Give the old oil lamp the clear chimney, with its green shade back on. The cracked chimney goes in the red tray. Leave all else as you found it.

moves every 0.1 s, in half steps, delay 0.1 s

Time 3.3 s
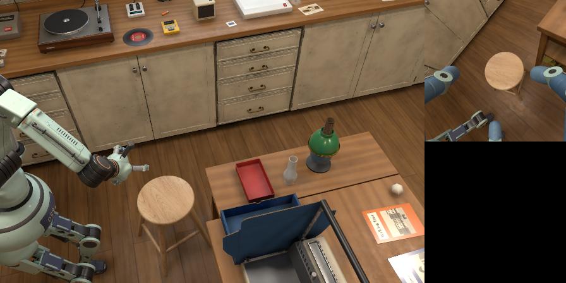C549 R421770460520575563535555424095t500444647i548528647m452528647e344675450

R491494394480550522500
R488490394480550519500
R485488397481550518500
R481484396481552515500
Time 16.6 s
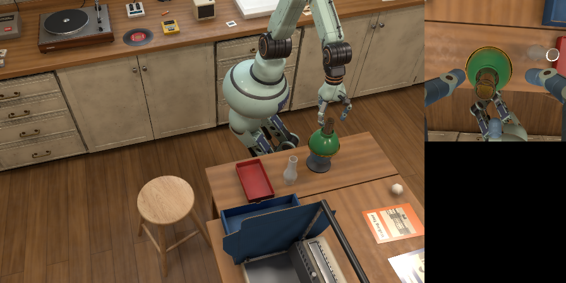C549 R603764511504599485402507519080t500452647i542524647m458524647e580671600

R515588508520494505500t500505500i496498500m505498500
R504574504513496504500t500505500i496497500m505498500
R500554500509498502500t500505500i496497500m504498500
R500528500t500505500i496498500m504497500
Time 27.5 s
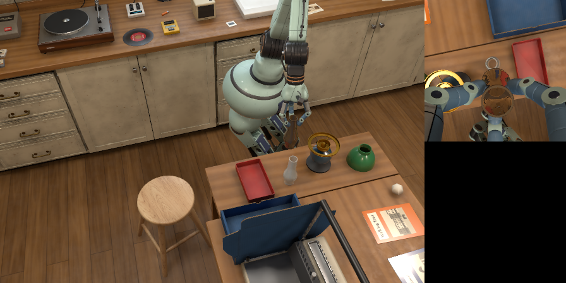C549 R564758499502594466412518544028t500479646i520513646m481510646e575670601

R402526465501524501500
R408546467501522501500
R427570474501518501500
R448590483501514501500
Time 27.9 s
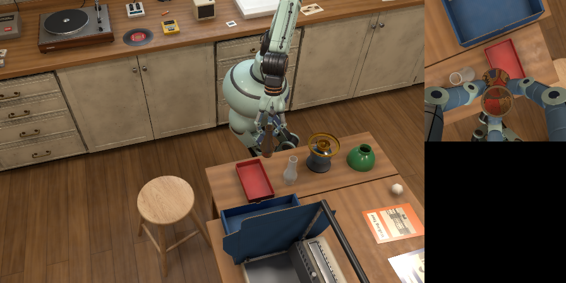C549 R543763492496595468421517559028t500479646i520512646m481510646e570673589

R473596491
R489594498
R497578500
R500556500
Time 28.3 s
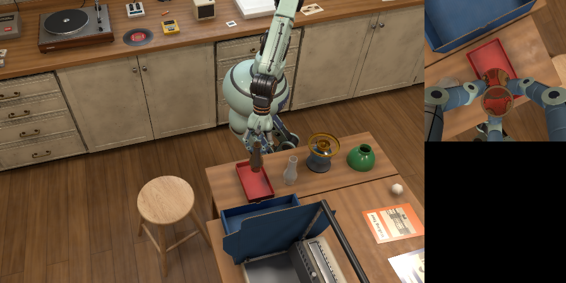C549 R535783489494595469425516564028t500479646i520512646m481510646e565678577

R501528501i485489492m515493493
hold
R501500501
hold
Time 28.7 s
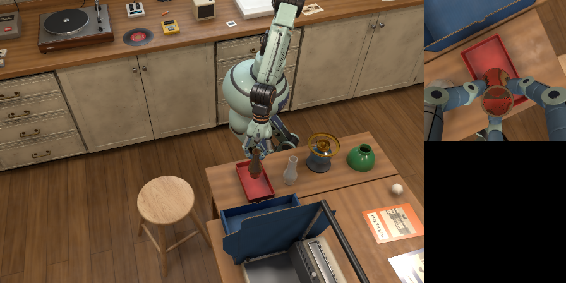C549 R535791489494595469425516564028t500479646i521512646m482511646e564680574

R500504500
R500522500
R500542500
R500546500
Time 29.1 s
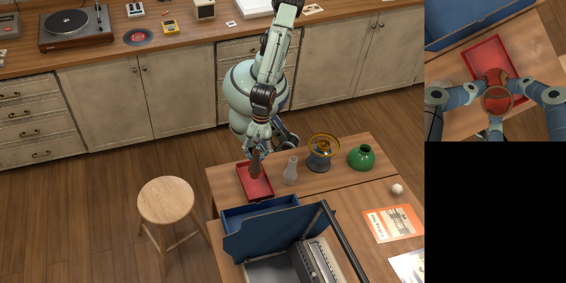C549 R535793489494595469425516564028t500479646i521512646m482511646e564681573

R500538500i484490492m513491493
R500528500
R501522501
R500512500
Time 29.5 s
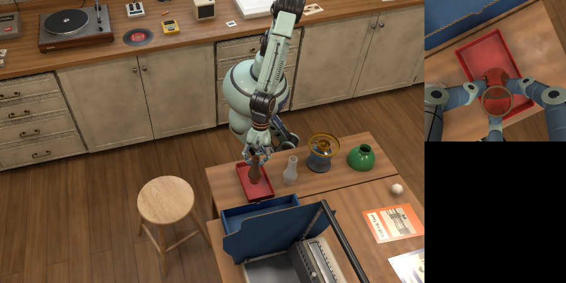C549 R535802489494595469425516564028t500479646i521512646m482510646e563684568

hold
hold
hold
R500500500t500506498i492495497m507496497
R500498500t500500501i499500500m501500500
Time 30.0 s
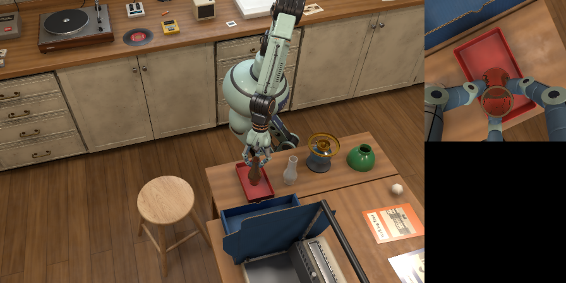C549 R535803489494595469425516564028t500479646i521512646m481510646e563684567

Rt500498500i502501500m498501500
R500496500t500496500i503502500m497502500
R500476503t500489499i509505500m491505500
R502452504t500480500i516509500m483510500
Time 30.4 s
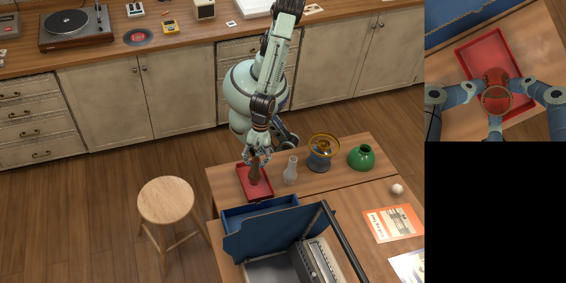C549 R535802489494595469425516564035t500475647i523514646m479512646e563684568

R506428505t500484500i513507500
R515416508500498500500i507504500
R540422510497492500500
R567438513494486500500m499501500
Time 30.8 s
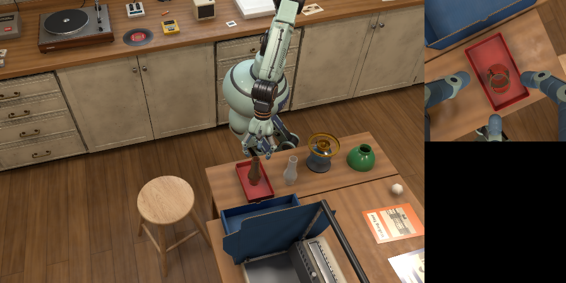C549 R538786491494595468424516563069t500457647i537521647m463521646e565679576

R586468519493482502500
R596492520493478502500
R594504518493478499500
R587508517493480499500
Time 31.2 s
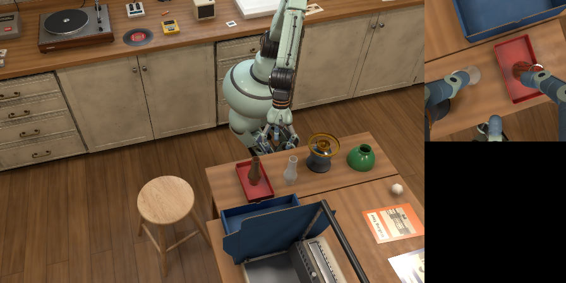C549 R557780494498593463416518550070t500457647i537521647m463522646e572674587

R569508514494484500500
R550508510496488499500
R527504506
hold
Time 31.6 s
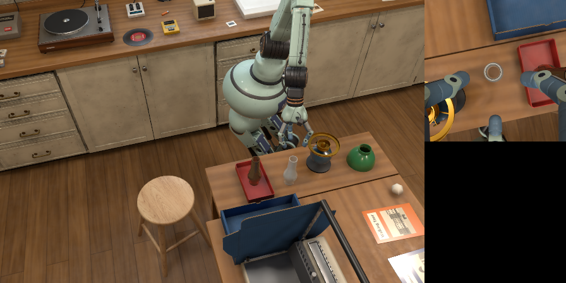C549 R570782497502591459411520540070t500457647i537521647m463522646e576673592

hold
hold
R501526490t500505500i496497500m504498500
R502552480
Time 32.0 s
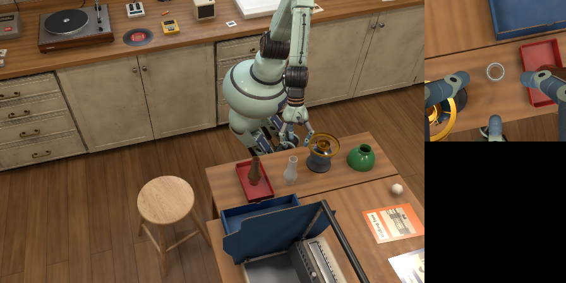C549 R571782497502591459411521540070t500457647i537521647m463522646e576673592

R502572474t500505500i496497500m504498500
R500580473t500505500i495498500m504498500
R500574479t500505500i495498500m504498500
R501554484t500505500i495498500m504498500
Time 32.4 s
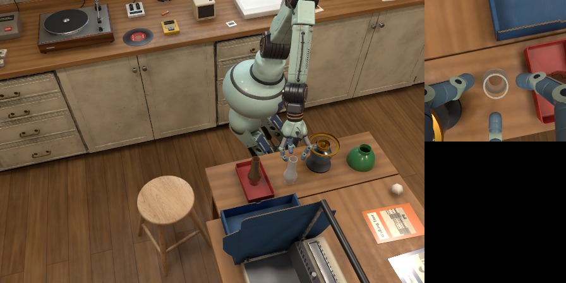C549 R571798492502591459411520541057t500464647i531518647m468519646e576678579

R501528493t500505500i495497500m504498500
Rt500505500i496497500m504498500
Rt500505500i495497500m503498500
R500500500t500505500i495497500m503498500
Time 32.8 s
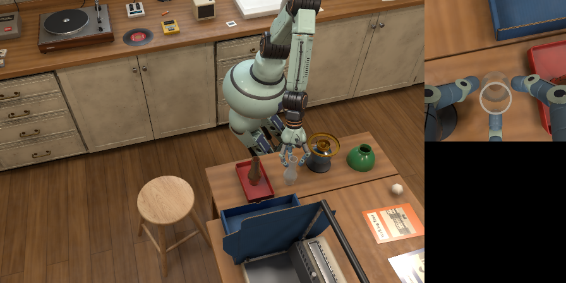C549 R571804490502591459411521541045t500470647i526515647m472516646e576682573

Rt500505500i495497500m503498500
Rt500505500i495497500m503498500
Rt500505500i495497500m503498500
Rt500500499i499500500m503498501
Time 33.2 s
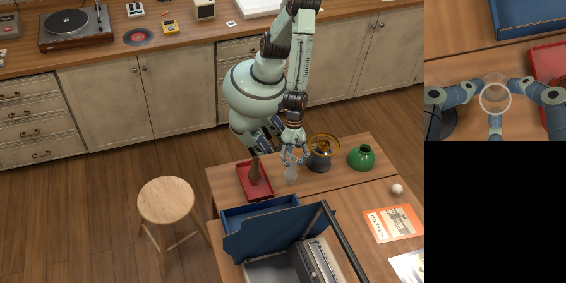C549 R571804490502591459411521541035t500476647i521512647m476514646e576682573

Rt500499499i500500499m503498500
R500500500t500499500m504497500
Ri499499499m501499499
Rt500505498i492495497m506496497
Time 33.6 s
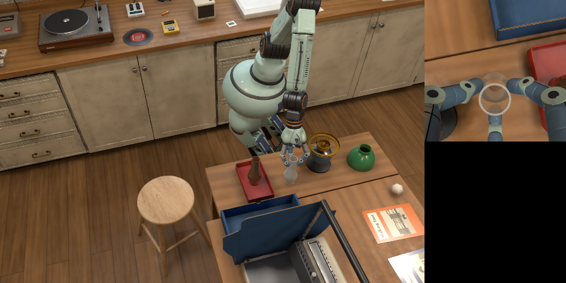C549 R571804490502591459411521540033t500475647i521512647m479512647e576682573

R500496500t500508497i489493496m509495496
R501476499t500506498i491495497m508496497
R501450499t500507497i491494496m509495496
R500426500t500508497i489493495m511494496
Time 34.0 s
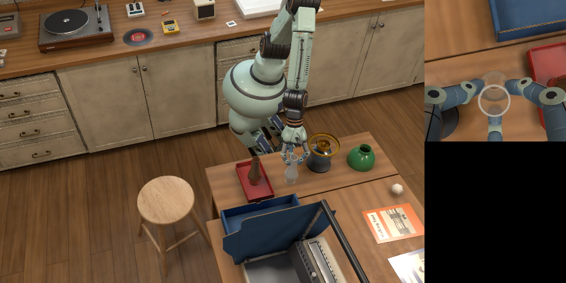C549 R571800490503591459411521540030t500476646i519511646m480511646e576681574

R499408501
R501402501t500509497i487493494m512494495
R507396504501498501500t500510496i486492493m513493494
R522404515501494501500t500512495i484491491m515492492
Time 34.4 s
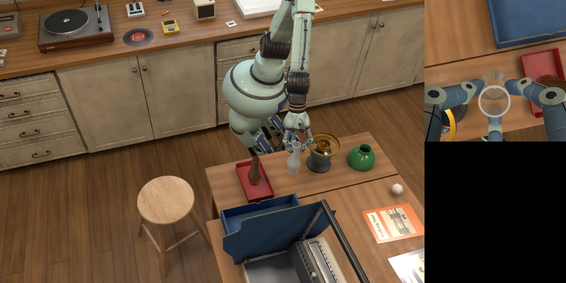C549 R572780490503591459411521540029t500477646i518511646m480511646e576675586

R541414526503490500500
R561434540504484501500i485491492
R576456550504480501500
R583478557506478500500
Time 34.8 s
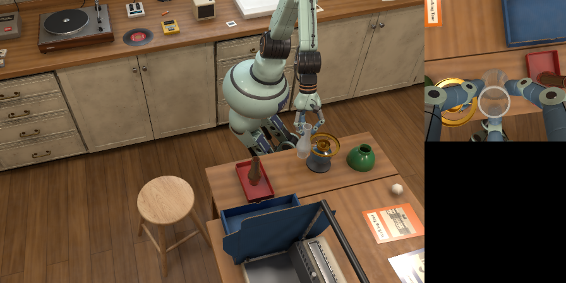C549 R582764497505592461407519532028t500477646i518511646m480511646e577671599

R586490560506476500500
R580498554506478500500
R573506548506480500500
R553520534506486500500
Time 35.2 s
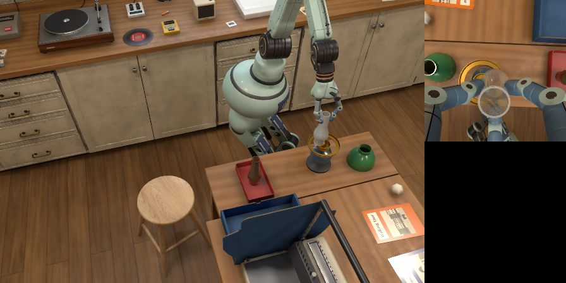C549 R599762509510593465403517518028t500477646i518511646m480511646e578669608

R529530519503492500500
R510524507
hold
hold
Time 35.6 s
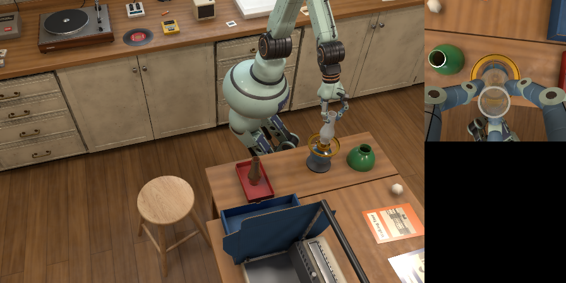C549 R605767513512594468402517513028t500477646i518511646m480511646e578669609

hold
R501512499
R501526499503500500500
R500528497
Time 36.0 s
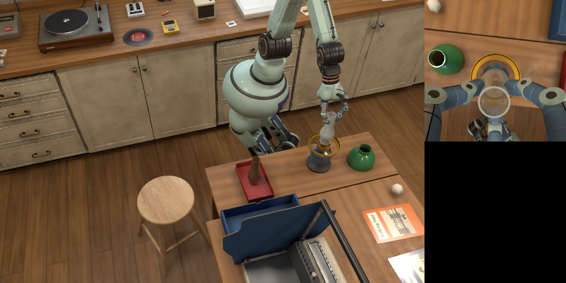C549 R605768513512594468402517513028t500477646i518511646m480511646e579669608

R499524499
R500520500
R501518501
R500512500
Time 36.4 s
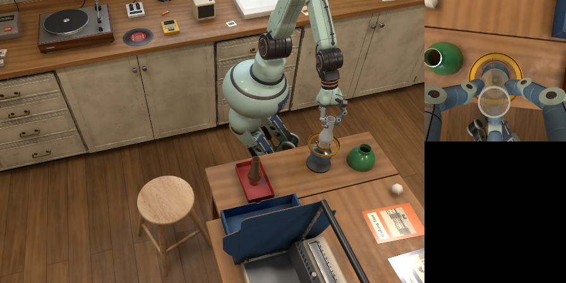C549 R605774513512594469402517513028t500477646i518511646m480511646e580670605

hold
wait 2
Rt500506498i492495497m507496497
R500498500t500499500i499500500m501500500
Rt500498500i502501500m498501500
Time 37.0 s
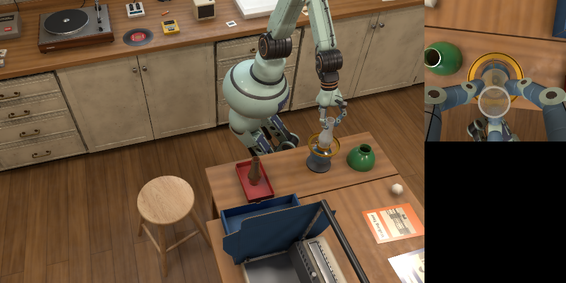C549 R605774513512594469402517513029t500477646i518511646m480511646e580670604

R500494500t500496500i503502500m497502500
R500474503t500490500i511506500m491505500
R502448504t500478500i521512500m481511500
R509426508500498500500t500476500i524513500m478513500
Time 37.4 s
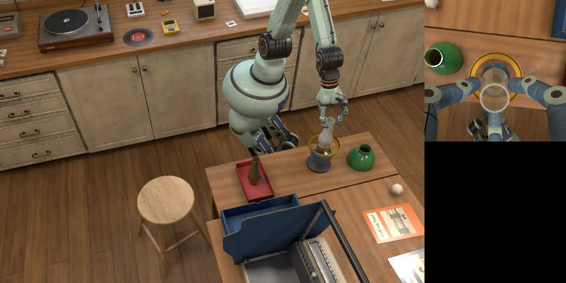C549 R605770513512594469402517513045t500468646i525515647m474515646e579670605

R523420510499496499500t500483500
R557448517497490500500
R590480523496484499500
R606504526497482497500t500499500i501501500
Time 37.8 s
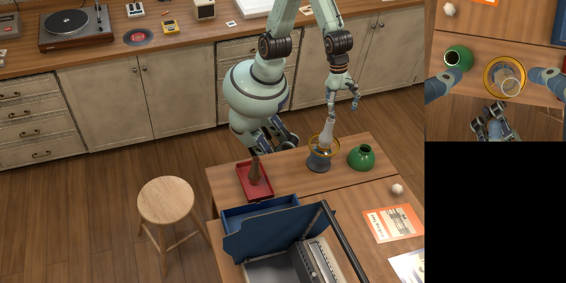C549 R614757516514594468402517507089t500448646i546526646m455526646e577669612

R604514525496482496500
R600530524496482496500
R590548523496482496500
R569576517497482494500
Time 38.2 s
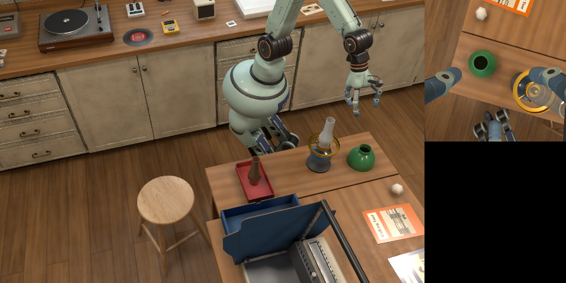C549 R636762521520592467402519494090t500447646i546527646m454526646e580669609

R544596511498484496500
R520604505497488497500
R506598503497490497500
R499580501497492497500
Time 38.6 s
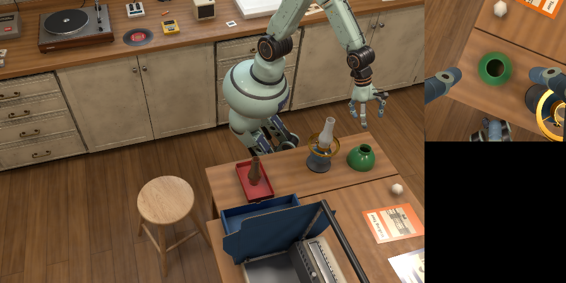C549 R645781523525591467404520483090t500447646i546527646m454526646e587672601

R497558500
R497530500500498500500
R499510501
hold
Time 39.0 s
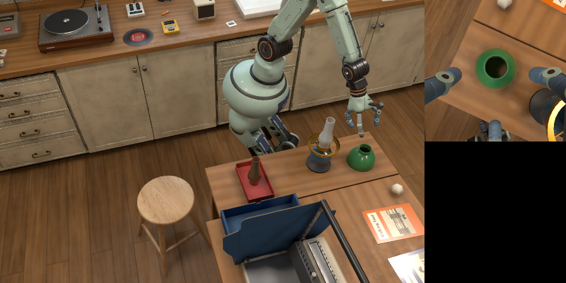C549 R644792523526591467404521480090t500447646i546527646m454526646e591675595

hold
R507508493506500503500t500505500i496497500m505497500
R513518485512500508500
R517530478516500515500t500505500i495498500
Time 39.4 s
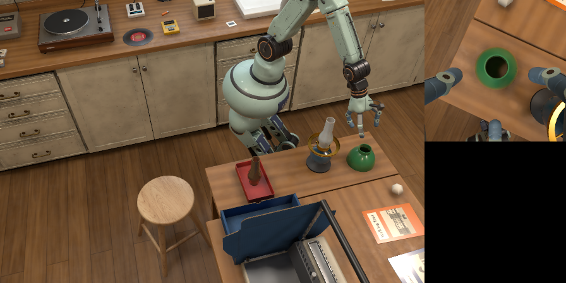C549 R645793522525592470404520481085t500449646i544525647m456525646e592676594

R520536475521500519500t500505500i495498500m505498500
R520540472523500519500t500505500i495498500m504498500
R520546472523500519500t500505500i496497500m504498500
R516554477523500519500t500505500i496497500m504497500
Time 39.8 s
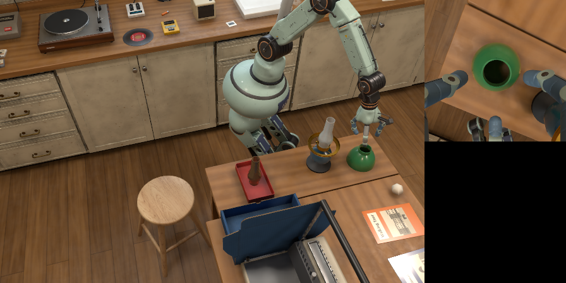C549 R649801517512598485402510483073t500456646i539523647m462522646e600684583

R513560482521500516500t500505500i496497500m504497500
R508554491513500512500t500505500i496498500m504498500
R503544497509500508500t500505500i496498500m504498500
R500524500504500504500t500505500i496498500m504498500
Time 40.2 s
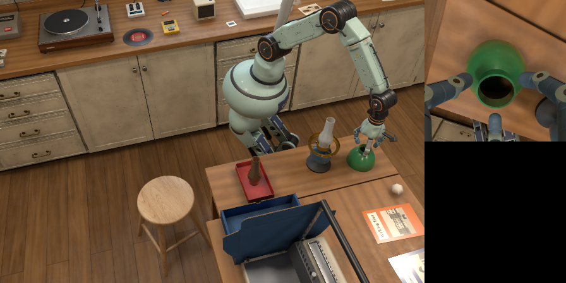C549 R651813515501600499401501483062t500462646i535520647m466520646e609696571

Rt500505500i496498500m504498500
Rt500505500i496498500m504498500
Rt500505500i496497500m504498500
Rt500505500i496497500m504498500
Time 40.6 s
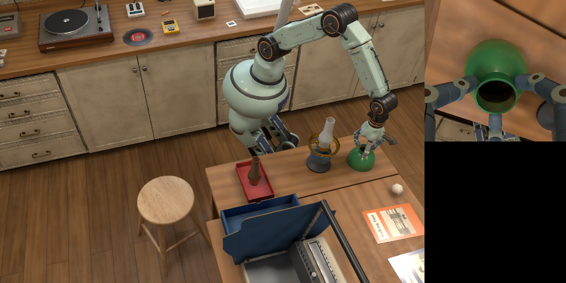C549 R651815515500600500401500484051t500468646i530517647m470517646e610699569

Rt500499500i496498500m504498500
Rt500502499i497498499m502498499
Rt500508497i491495496m508495497
R501496499t500514496i485491494m514492495
R501474499t500514496i484491494m516491494
R500446500
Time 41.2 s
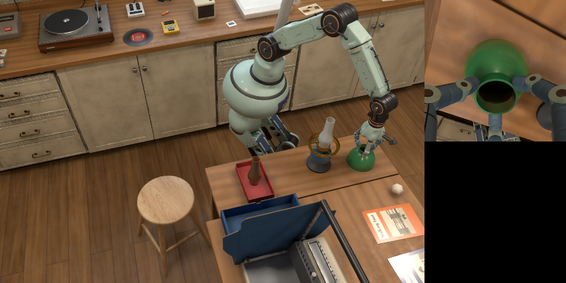C549 R651814514500600500401500484046t500471646i527516646m473516646e610698569

R499418501
R500400500i484490494
R501388499
R501388499
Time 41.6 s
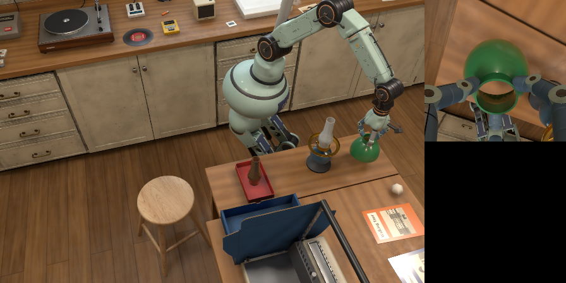C549 R651795514500600500401500484045t500471646i527516646m473516646e606692575

R500388500
R500386500
R500388500
R499386499
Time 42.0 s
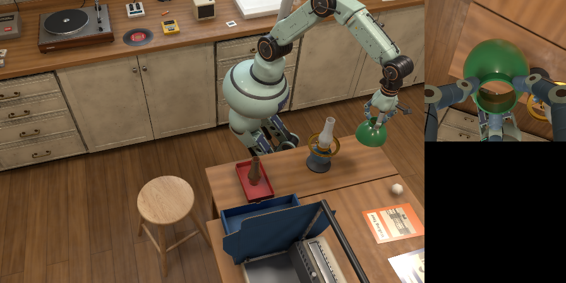C549 R651771514500600500401500484045t500471646i527516646m473516646e601685581

R486390498501504501500
R469396499501506501500
R442416496500512500500
R416436494500518500500
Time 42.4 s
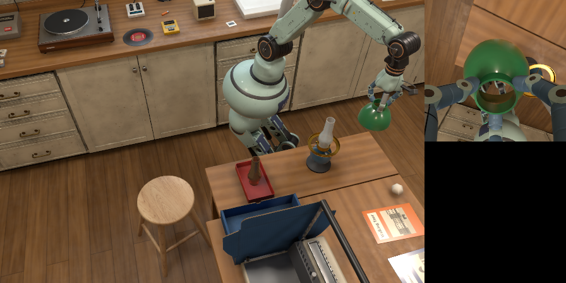C549 R646748514500600500401500487045t500471646i527516646m473516646e597682584

R396464495501520501500
R391484492501522501500
R391498492500522500500
R392512494500522500500
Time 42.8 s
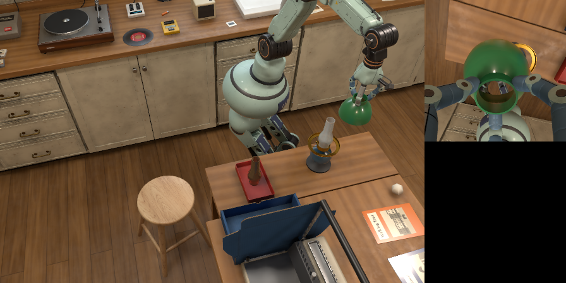C549 R624742513500600500400500503045t500471646i527516646m473516646e588676590

R408542494500518503500
R432572495500514503500
R462594497
R486598501
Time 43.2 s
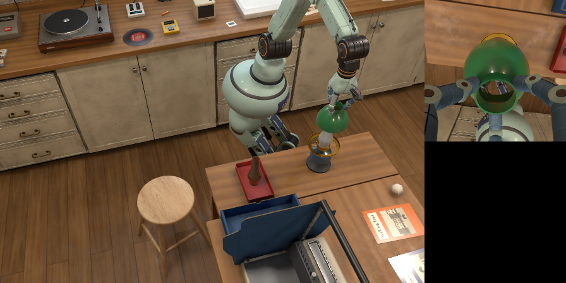C549 R606753512500600500401500515045t500471646i527516646m473516646e583673593

R499590501
R500576500
R500570500
R500564500
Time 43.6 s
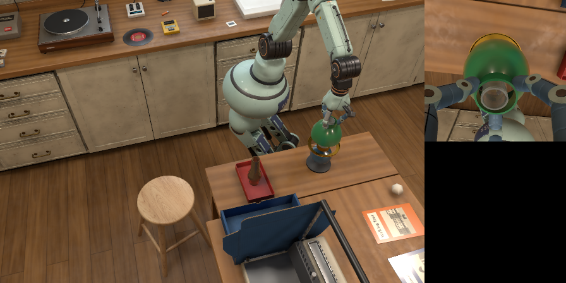C549 R605772512500600501401500515045t500471646i527516646m473516646e584675589

R501550501
R501534501t500513495m515490494
R500526500
R499522501
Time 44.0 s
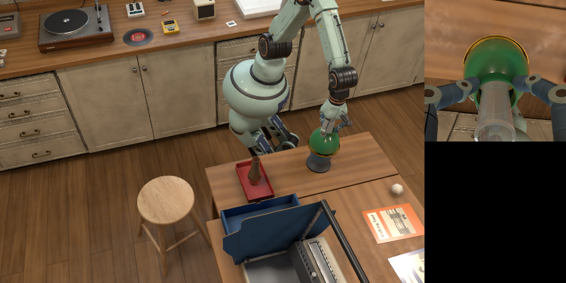C549 R606782512500600500401500515045t500471646i527516646m473516646e586677585

R500512500
hold
R500500500
hold
R500500500500502500500t500509497i488493496m511492496
Rt500503499i496497499m504497499
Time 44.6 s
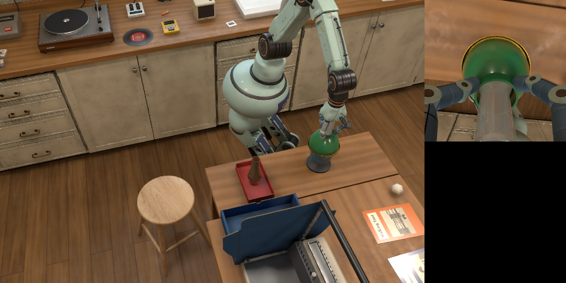C549 R606784512500600500401500515045t500471646i527516646m473516646e586678584

R500500500500500500500t500499500i501501500m499501500
R500498500t500497500i503502500m497502500
R500494500t500496500i504502500m496502500
R500476500t500482500i514508500m486508500
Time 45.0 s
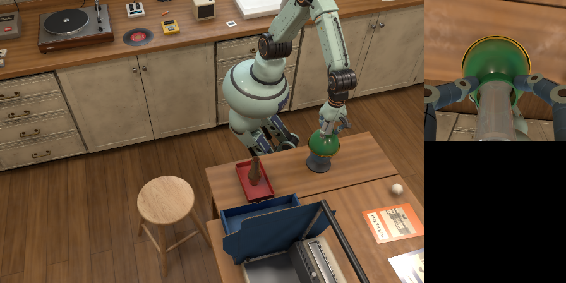C549 R606784512500600500401500515051t500468646i529517646m471517646e586678584

R500452500t500472500i523513500m477513500
R500428500t500465500i530517500m470517500
R499410501499500499500t500468501i530517500m474515501
R495402512493500496500t500481500m480511499
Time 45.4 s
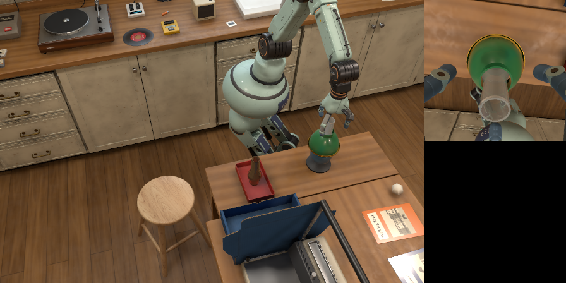C549 R606772512500600500401500515114t500434647i556532648m444532647e584676588

R491398522484500494500t500491500
R487404535476500491500t500494498
R484410545471500490500t500496499m498501500
R482420546470500489500t500499500
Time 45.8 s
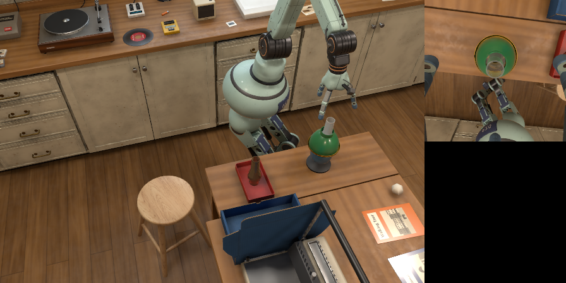C549 R604750517506599486401508515142t500418647i571541647m430540647e579670605

R483428542471500487500t500501500
R489444530478500491500t500501500
R494470516490500496500
hold
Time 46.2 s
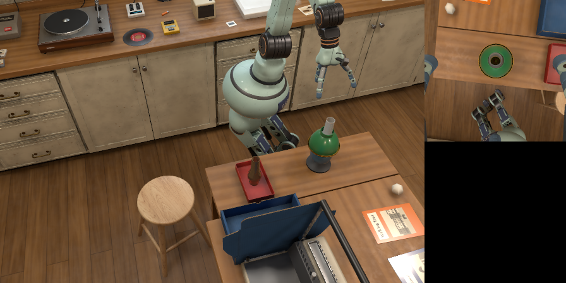C549 R601736525513594467402518512142t500418647i571541647m429541647e573668628

R500502497500500500500
hold
hold
hold
